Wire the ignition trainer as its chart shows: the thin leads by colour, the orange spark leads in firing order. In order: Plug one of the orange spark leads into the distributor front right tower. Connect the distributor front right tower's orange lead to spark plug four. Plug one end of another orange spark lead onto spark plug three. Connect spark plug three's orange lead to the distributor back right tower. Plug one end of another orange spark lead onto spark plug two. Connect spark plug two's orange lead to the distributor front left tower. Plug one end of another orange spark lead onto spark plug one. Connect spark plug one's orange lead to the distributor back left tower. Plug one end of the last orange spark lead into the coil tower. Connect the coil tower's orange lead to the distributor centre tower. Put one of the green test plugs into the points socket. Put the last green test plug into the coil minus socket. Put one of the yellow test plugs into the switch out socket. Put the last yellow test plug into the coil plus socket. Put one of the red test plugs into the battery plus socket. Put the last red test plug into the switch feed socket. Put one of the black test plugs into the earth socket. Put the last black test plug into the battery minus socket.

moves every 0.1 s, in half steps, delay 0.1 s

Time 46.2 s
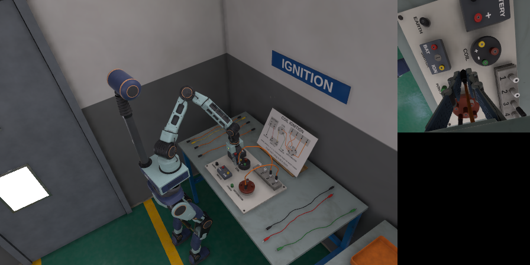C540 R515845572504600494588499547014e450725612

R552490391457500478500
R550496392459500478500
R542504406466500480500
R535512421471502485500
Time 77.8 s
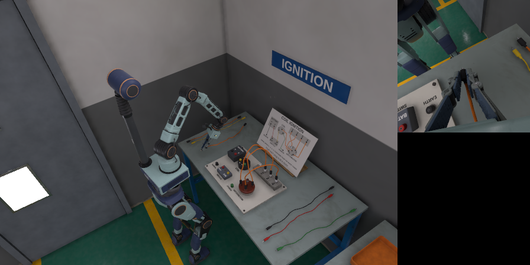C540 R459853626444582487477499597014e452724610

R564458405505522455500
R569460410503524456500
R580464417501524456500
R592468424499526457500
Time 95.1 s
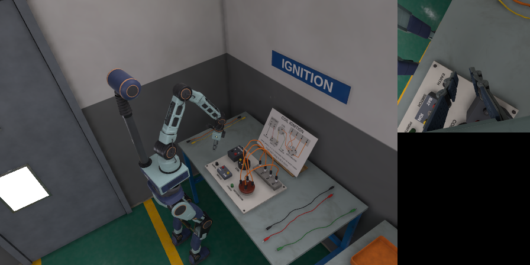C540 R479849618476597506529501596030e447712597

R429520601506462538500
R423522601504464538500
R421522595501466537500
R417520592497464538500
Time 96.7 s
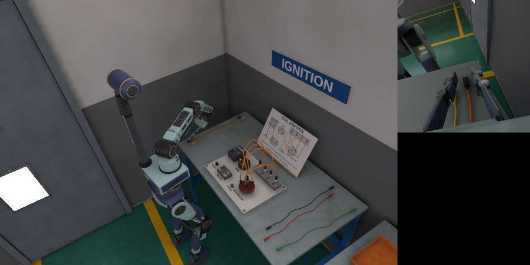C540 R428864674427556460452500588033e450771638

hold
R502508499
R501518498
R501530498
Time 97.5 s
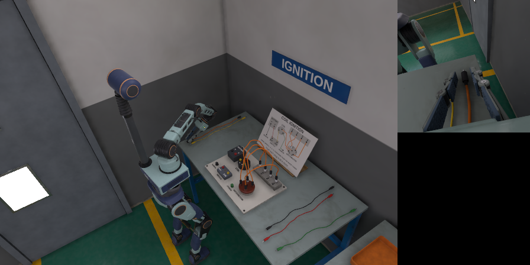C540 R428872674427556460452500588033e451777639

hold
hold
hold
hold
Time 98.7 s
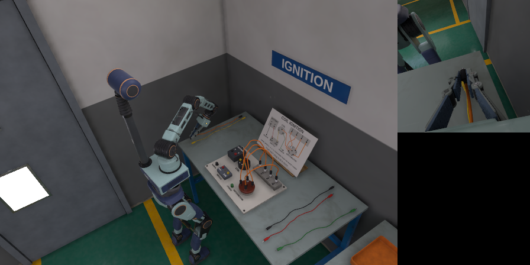C540 R439859669436570469455499589014e451757634

R580408458518508458500
R579404455518510456500
R574402452517512454500
R569402449515514455500
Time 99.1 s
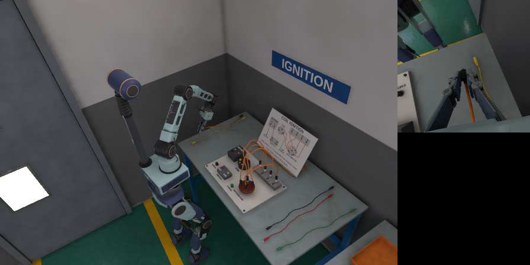C540 R454842662457588482461499592014e444725618

R569410441512516458500
R573420431512518458500
R578446418509520463500
R581472407505522466500
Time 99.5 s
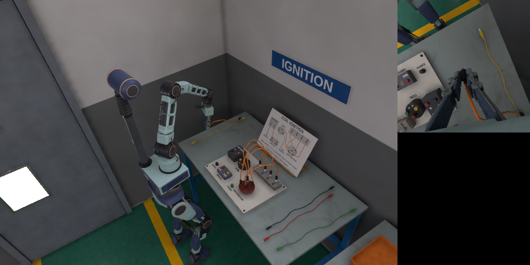C540 R472821646491600499474499597014e430704596

R584504402505522470500
R583526400504522474500
R587542399502522477500
R588546403500522475500
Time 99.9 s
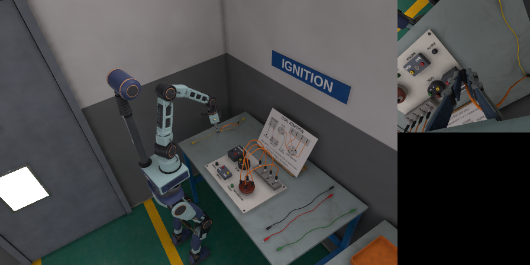C540 R490823625512599502490499600014e425699583

R588548409499522471500
R593546412497522466500e522514536
R595546419497522464500e526524559
R594548426496522462500
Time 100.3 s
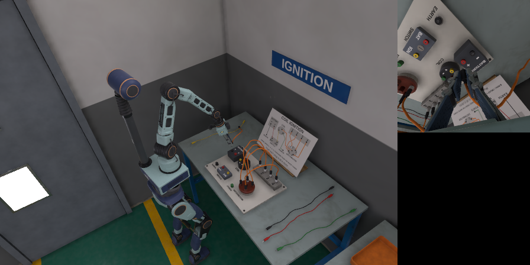C540 R507832607529596499504499600014e430700585

R583550437495518464500
R566548454494514470500
R544546472495510481500
R525540485497506488500
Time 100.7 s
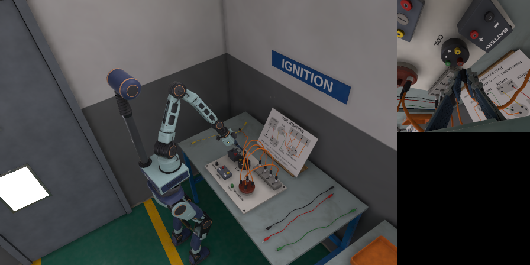C540 R526843593552585490518500598014e438710602

R511526493
R502510499
hold
hold
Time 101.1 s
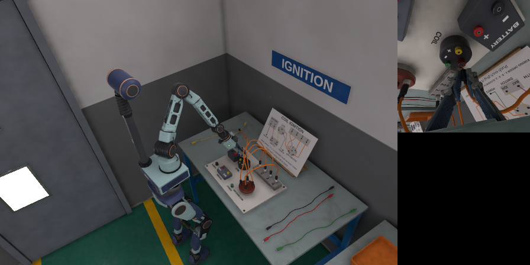C540 R528847592555583489520500598014e441716610

hold
R500504500501500498500
R500508500
R501510502501500496500
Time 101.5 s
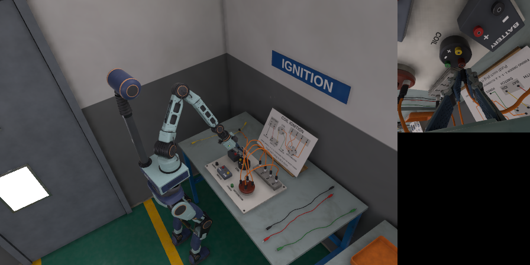C540 R528848591556582489520499598014e441717610

R501510502
R500510500
R501510498
R502512501
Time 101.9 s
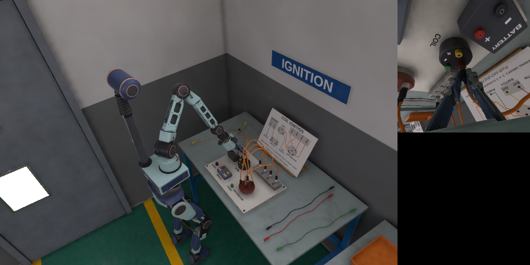C540 R528850592557581489520499598014e442719612

R502514501
R502516501
R502518501
R502522501
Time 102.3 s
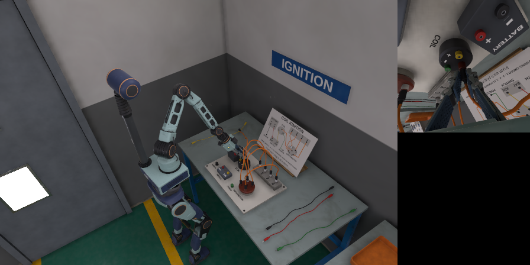C540 R528851592558581489520498598014e442720613

R502524501
R502502501500500500500
R502502501501500504500
hold
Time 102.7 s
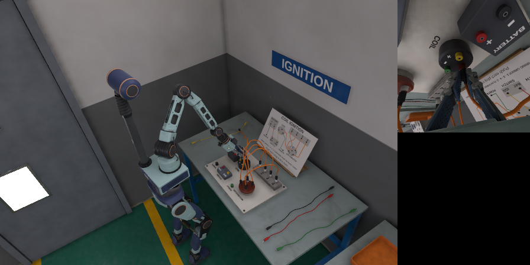C540 R528852592559580489521499598014e442721615

hold
hold
hold
R501500502
hold
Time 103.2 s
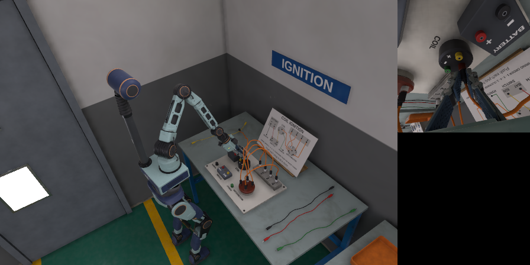C540 R528852592557581489521498598014e443721614

R500498500
hold
hold
R501498502500500500512
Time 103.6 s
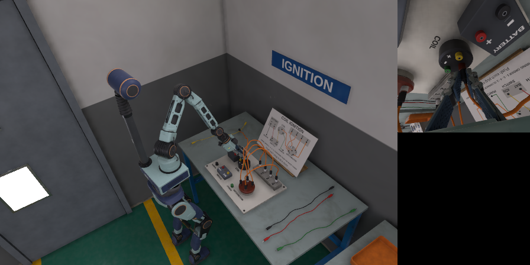C540 R528852592557581489521498598014e443720613

hold
R500500500
hold
hold
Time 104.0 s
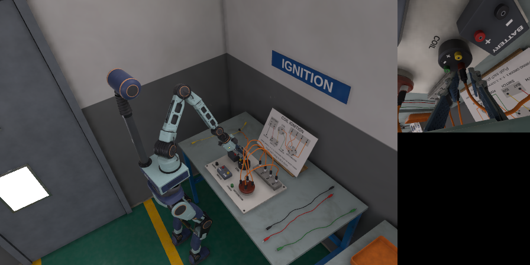C540 R528852592557581489521498598026e443720613

hold
R486484508501502504500
R470472520502504508500
R464472536504510515500
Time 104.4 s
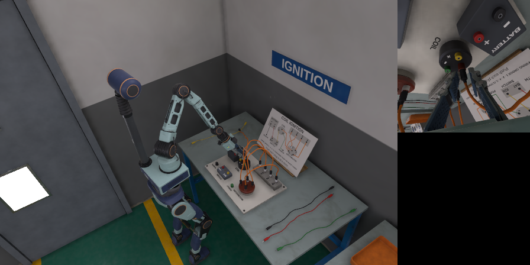C540 R526850593555583489521498598026e442719612

R464484553506518523500
R469498570508524531500
R470510582512530538500
R476518589516534539500
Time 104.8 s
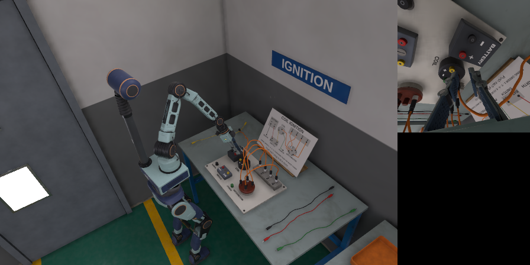C540 R518847605538592487536499593026e437714609

R482520598520536538500
R489518600522536536500
R494516605526540535504
R502512609527542530500
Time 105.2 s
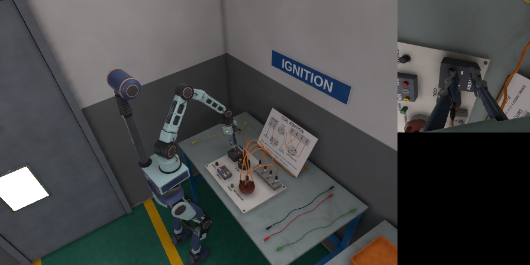C540 R514851626508599494560500580026e447719610

R510510611527542526506
R519510611528544522500
R527512611528546520500
R536518606529544515500
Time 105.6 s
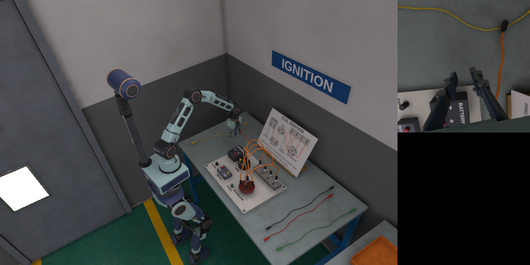C540 R516853648492599511580500560032e457729612

R540522605533544514500
R543518602534544512500
R546512598533544508500
R541510586530540505500
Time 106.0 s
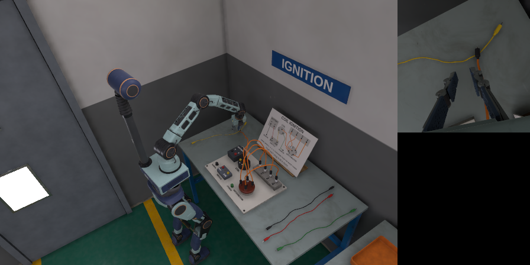C540 R525857673488592538596501527032e467742613

R533514572525532502500
R523524550518522499500
R515532525510514499500
R509524510
